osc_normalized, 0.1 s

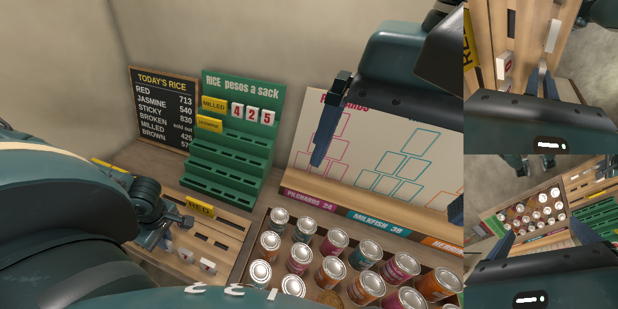R 288 3 471, 0 0 -100, 0 100 0, 110. L 210 340 64, 0 0 -100, -99 -17 0, 11. Base. Head 34 43. Camera 98 47 624, 60 41 -68, 56 -83 0

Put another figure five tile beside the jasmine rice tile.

[0.000, 0.000, 0.000, 0.000, 0.000, 0.000, -1.00, 0.000, 0.000, 0.031, 0.000, 0.000, 0.000, 0.89, 0.000, 0.000, 0.000, 0.000, 0.000]
